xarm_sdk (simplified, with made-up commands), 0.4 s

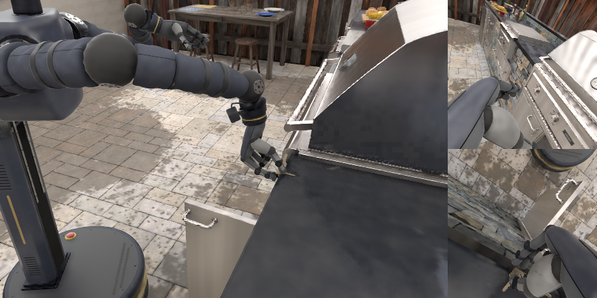R 676 -337 916, 66 -41 -63, -54 33 -78, 14, tips 15 23 124, 24 51 125, 6 53 125, -10 40 66, -21 39 59. L 503 195 1113, 72 -46 -53, -54 -84 -1, 96, tips 15 12 123, 21 -106 124, 4 -106 125, -13 -107 122, -28 -104 102. Camera 480 -1029 1375, 9 87 -49, 100 -9 2
right.set_servo_cartesian([676.1, -337.0, 916.1, -128.8, -0.1, -121.4])
right.set_gripper_position(120)
right.move_thumb(14.6, 23.1, 124.3)
right.move_index(23.7, 50.6, 125.3)
right.move_middle(6.5, 52.8, 125.0)
right.move_ring(-9.9, 40.2, 66.1)
right.move_little(-21.5, 38.9, 59.4)
left.set_servo_cartesian([503.4, 194.7, 1113.1, -179.2, -58.2, -33.6])
left.set_gripper_position(850)
left.move_thumb(15.0, 12.0, 123.1)
left.move_index(21.1, -105.6, 124.2)
left.move_middle(4.0, -106.2, 125.3)
left.move_ring(-12.6, -106.9, 121.5)
left.move_little(-28.2, -104.4, 102.2)

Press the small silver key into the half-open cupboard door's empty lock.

right.set_servo_cartesian([676.5, -337.3, 915.1, -128.9, -0.1, -121.4])
right.set_gripper_position(0)
right.move_thumb(15.7, 33.8, 122.6)
right.move_index(22.5, 48.4, 123.9)
right.move_middle(6.5, 51.4, 123.7)
right.move_ring(-9.9, 40.7, 62.0)
right.move_little(-21.1, 40.0, 57.0)
left.set_servo_cartesian([503.6, 194.5, 1113.1, -179.2, -58.2, -33.6])
